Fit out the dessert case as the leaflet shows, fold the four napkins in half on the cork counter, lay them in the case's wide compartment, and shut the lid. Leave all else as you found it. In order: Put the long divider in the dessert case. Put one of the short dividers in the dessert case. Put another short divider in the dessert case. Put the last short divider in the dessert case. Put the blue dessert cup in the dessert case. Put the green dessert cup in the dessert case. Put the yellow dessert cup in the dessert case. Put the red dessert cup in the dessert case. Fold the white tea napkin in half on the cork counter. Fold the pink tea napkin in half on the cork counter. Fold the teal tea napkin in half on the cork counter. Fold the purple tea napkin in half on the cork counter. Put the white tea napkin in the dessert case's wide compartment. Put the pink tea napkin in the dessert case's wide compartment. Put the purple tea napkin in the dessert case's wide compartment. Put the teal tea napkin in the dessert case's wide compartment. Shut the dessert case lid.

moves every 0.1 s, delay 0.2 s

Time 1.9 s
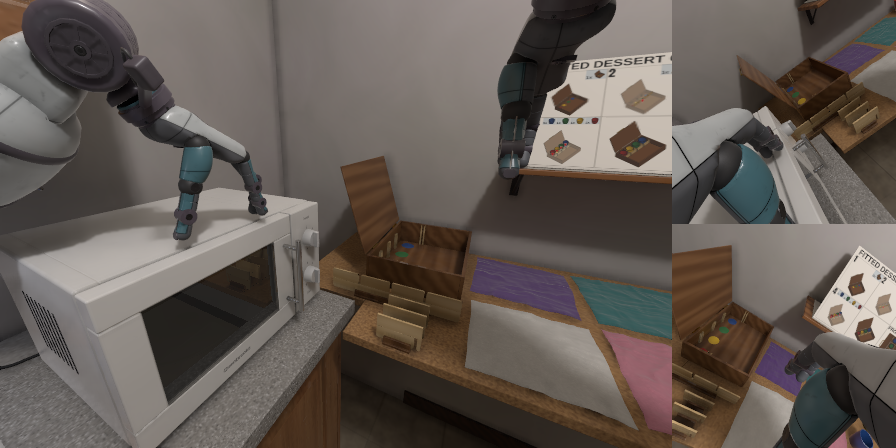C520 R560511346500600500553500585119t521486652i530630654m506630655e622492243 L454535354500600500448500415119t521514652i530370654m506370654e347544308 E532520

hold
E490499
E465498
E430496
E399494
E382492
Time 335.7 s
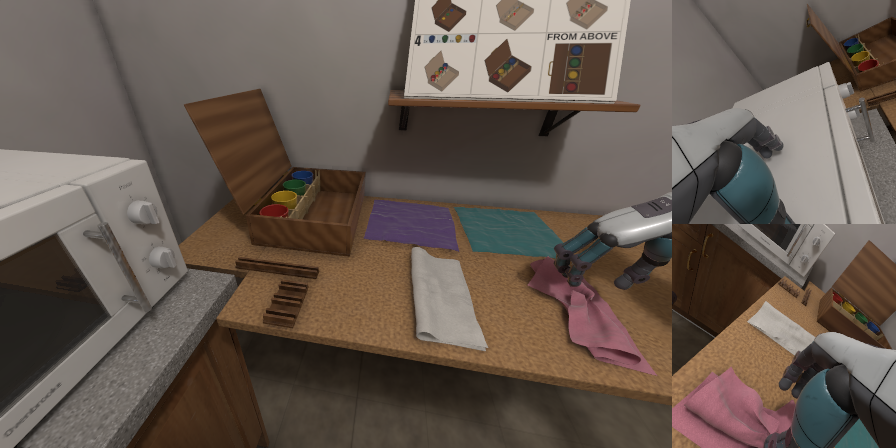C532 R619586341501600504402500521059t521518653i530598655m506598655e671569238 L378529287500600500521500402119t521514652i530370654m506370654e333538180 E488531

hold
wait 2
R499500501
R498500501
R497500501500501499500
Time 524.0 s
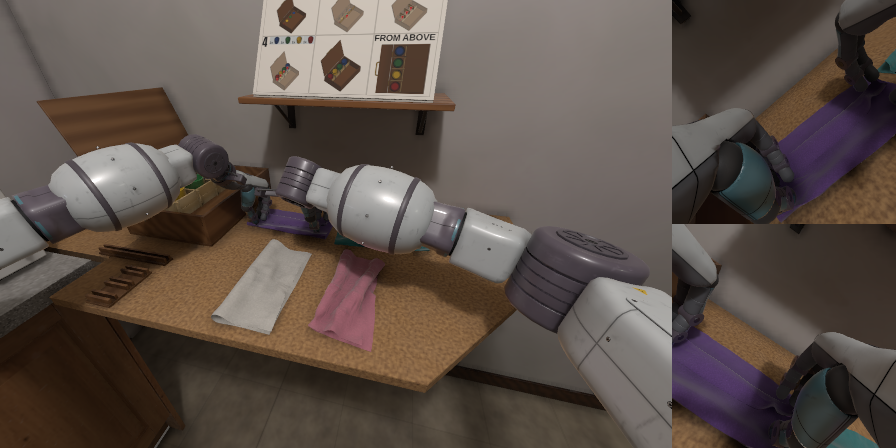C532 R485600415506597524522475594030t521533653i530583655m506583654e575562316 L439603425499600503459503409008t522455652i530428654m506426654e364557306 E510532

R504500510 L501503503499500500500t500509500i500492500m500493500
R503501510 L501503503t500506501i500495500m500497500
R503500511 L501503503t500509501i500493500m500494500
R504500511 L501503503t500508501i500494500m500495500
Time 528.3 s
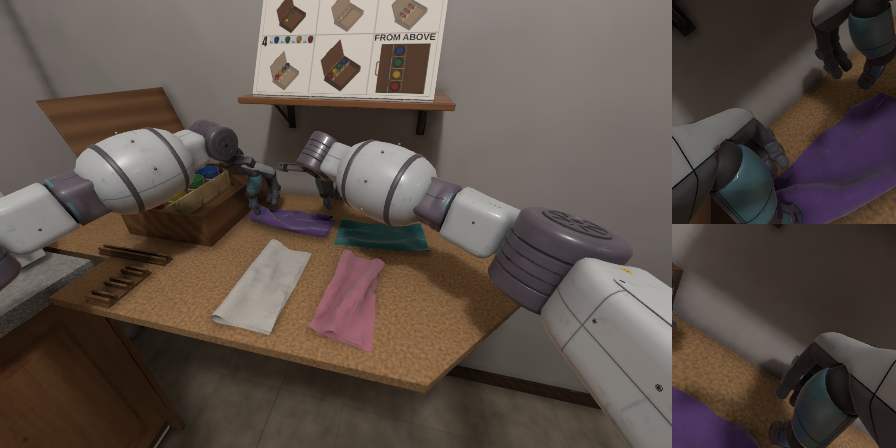C532 R494593437506597524522475594030t521533653i530583655m506583654e569556317 L443597433499600501459501409051t522477653i529405654m506404654e373555313 E510532

R497493479 L496491484t500502500i501500500m500502500e484495487
R498495483 L497493487501500499500
R498497488 L499495491501500499500i500498500
R499499494 L500499495
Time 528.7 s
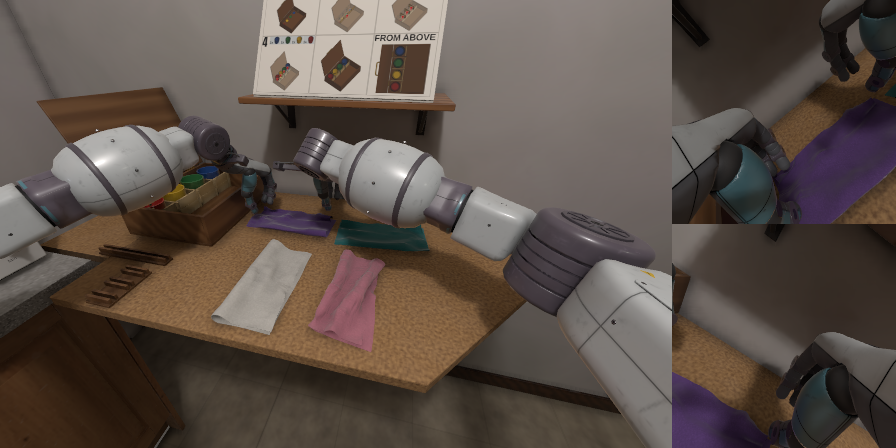C532 R493589428506597525522475594030t521533653i530583655m506583654e574556317 L442592427501600504460504409046t521474653i530408654m506407654e367554308 E510532

R500500498 L499500499
hold
hold
hold
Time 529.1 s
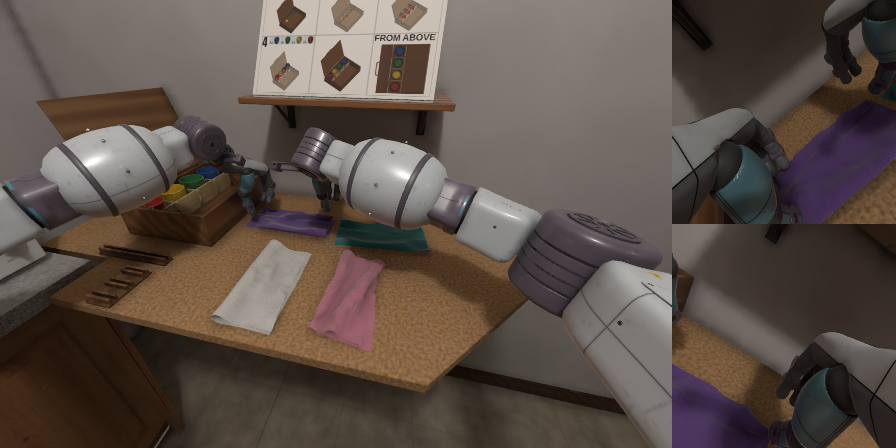C532 R493589426506597524522475594030t521533653i530583655m506583654e576556316 L442592425502600505460505409050t521477653i530407654m506407654e365554306 E510532

hold
R499500500
R499500499
R499500499
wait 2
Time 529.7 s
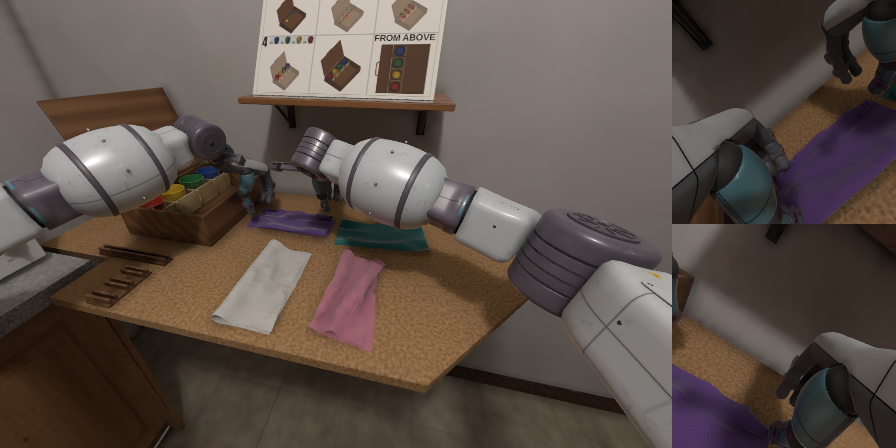C532 R493589426506597524522475594030t521533653i530583655m506583654e575556316 L442592425502600505460505409050t521477653i530407654m506407654e365554306 E510532

R505499494499498500500t500496500i500504500m500503500 L500499496t500504500i500496500m500496500
R511498486498496500500t500495500i500505500m500505500e521498495 L500498492t500505500i500495500m500495500
R519495477498494501500t500495500e536497490 L500496486
R523493471497492501500 L501494482499499500500
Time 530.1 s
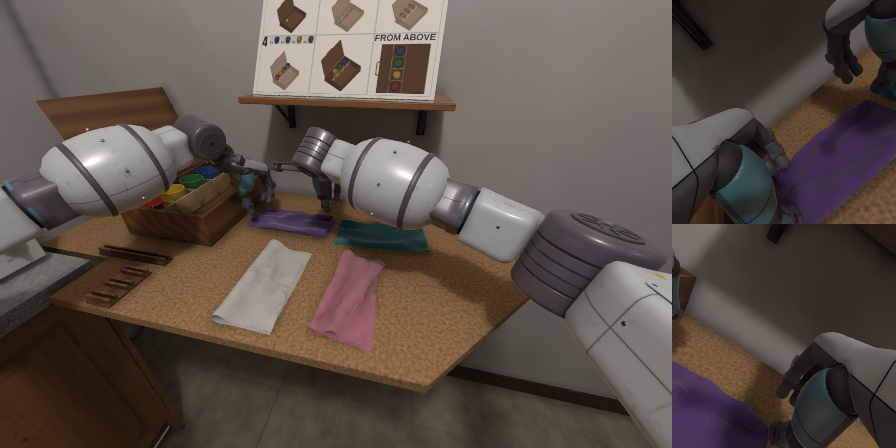C532 R494589424506597523521476595033t521532653i530585655m506585654e577556316 L442591424502600505460505409054t521479653i530405654m506405654e365553306 E510532

R526493468497491501500 L501493480
R526494467496491500500 L501494480
R526496467496492500500 L500495481
R525495468496492500500e539497481 L500495481499499500500
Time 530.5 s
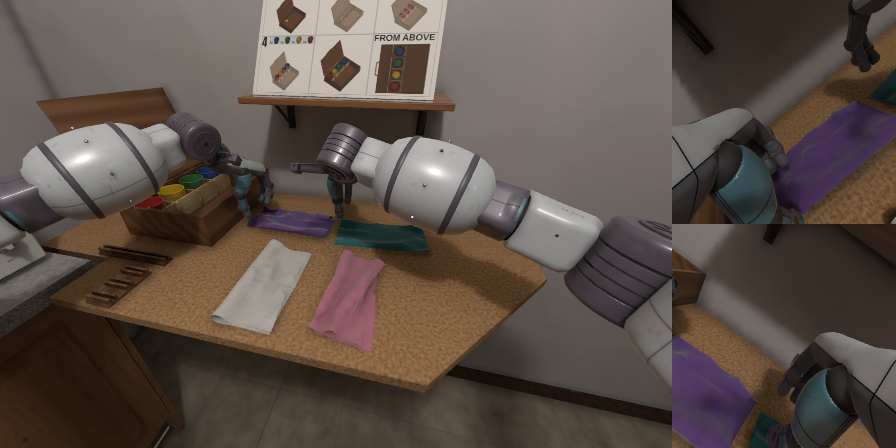C532 R503586412502598521510479597040t521528653i530588655m506588654e592556311 L442589418502600505461505408059t521482653i530402654m506402654e361553303 E510532

R526494468496491501500 L500494480
R527493468496490500500 L502495478499499501500
R528495468496489500500 L503496474499499501500e489495488
R528496470496488500500 L505498469499498500500e488494487
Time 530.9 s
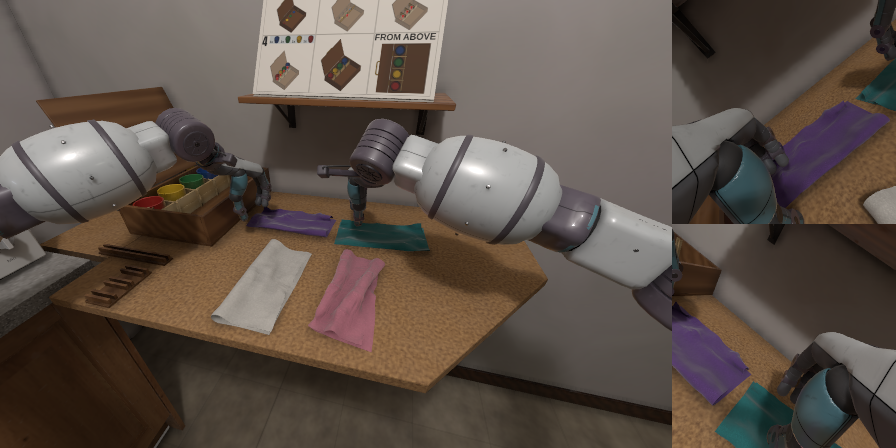C532 R513584399500599517499483599040t521528653i530588655m506588654e609555303 L442586409502600504461504408060t521482653i530402654m506402654e357552299 E510532

R530497471497487500500 L506499465499498500500e487496485
R530499471497486499500 L506500462499498500500e488499485
R531497471497485499500 L507499461499497500500e488497485
R531498471497485499500 L507501460498497500500e489496486
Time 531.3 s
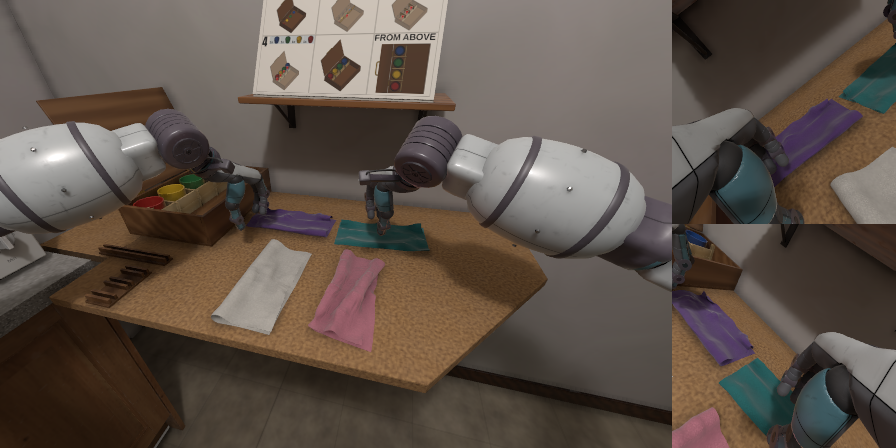C532 R525583386498599513482487597040t521528653i530588655m506588654e624556292 L444586396501600504464504407060t521482653i530402654m506402654e352551293 E510532

R531498471497485500500 L507501461
R531497472497485500500 L507499462499498500500
R531498472497485500500 L507500461499497501500
R530498472497485499500e525495467 L507500461498497501500
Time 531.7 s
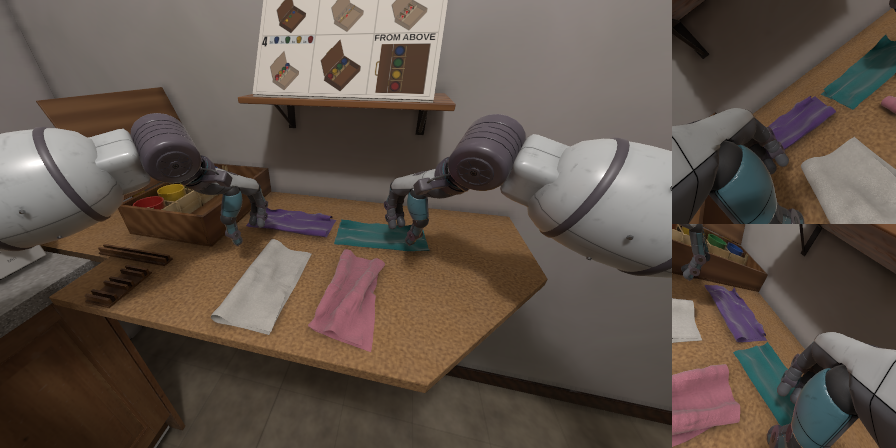C532 R536582376498599510464490593040t521528653i530588655m506588654e638555279 L447586382501600503467503406060t521482653i530402654m506402654e347549287 E510532

R529498473497485499500e523494468 L507501462498498500500
R528498474497486499500 L507502463499498500500
R526498477497487499500 L506504465499498501500
R523498479498487499500 L506504468499498501500
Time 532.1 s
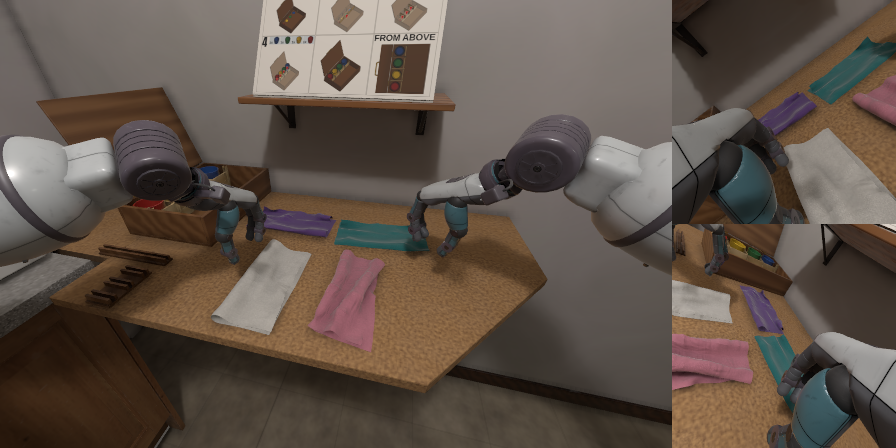C532 R550581363497600506443494582040t521528653i530588655m506588654e649554266 L450586364501600502471502404060t521482653i530402654m506402654e343549281 E510532

R520500482498488499500 L507505471
R518501484497489499500 L507506472499499501500e497497496
R517500485497489499500 L506507473499498501500
R516500485498490498500 L505508474
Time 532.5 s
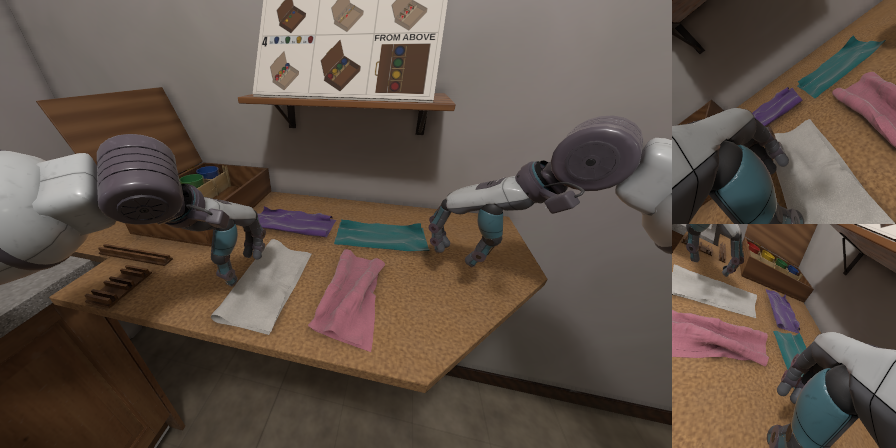C532 R559581355498600503430496571040t521528653i530588655m506588654e654554256 L453588351500600502473501404060t521482653i530402654m506402654e341549278 E510532

R513500488498492498500 L505510479499499501500
R509500491499494499500 L503512485
R505500496 L502515493
R502500499499499500500 L501517498
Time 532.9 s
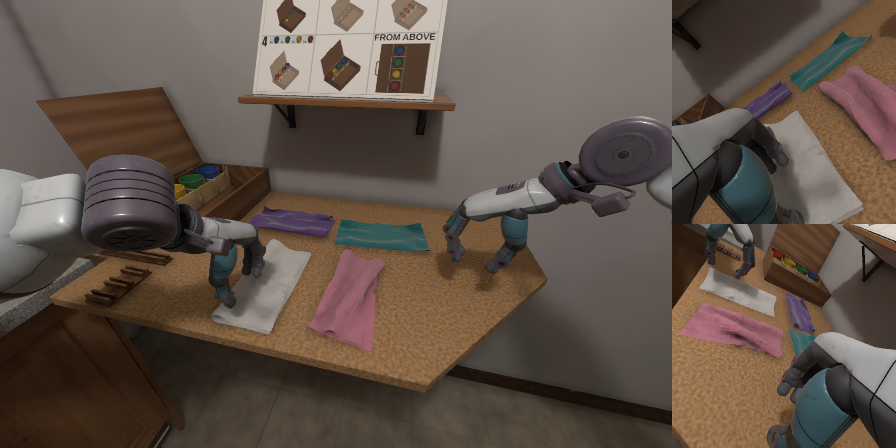C532 R564581349500600501422499562040t521528653i530588655m506588654e657554251 L455590342499600501475501403060t521482653i530402654m506402654e340548277 E510532

L500514500500500500500
L500510500
L500505500
L500502500
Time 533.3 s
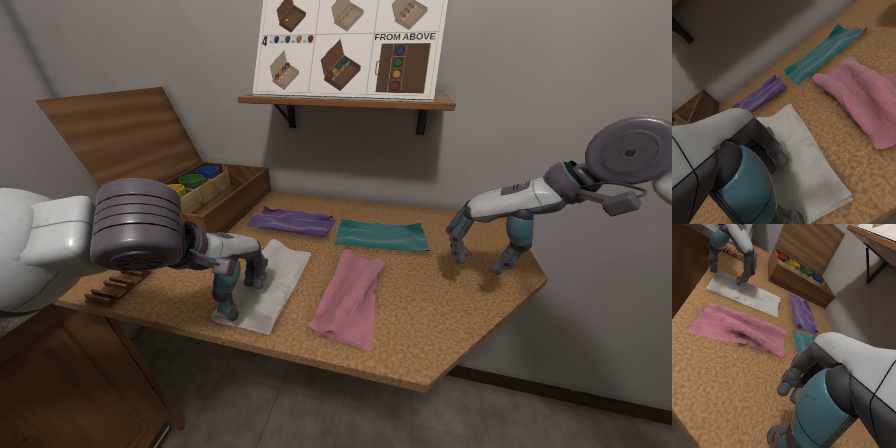C532 R566581348500600500420500560040t521528653i530588655m506588654e657553249 L455597340498600501475500403060t521482653i530402654m506402654e340550276 E510532

hold
hold
L500503500
L501507500500499499500
L501508499
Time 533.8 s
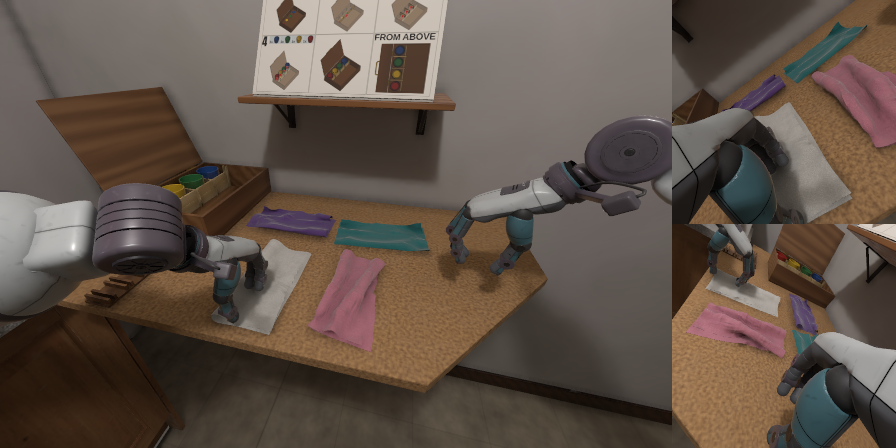C532 R566581348500600500420500560040t521528653i530588655m506588654e657553250 L455598340498600501475500403060t521482653i530402654m506402654e340551276 E510532

L500507499
L500505499
L500504500
hold
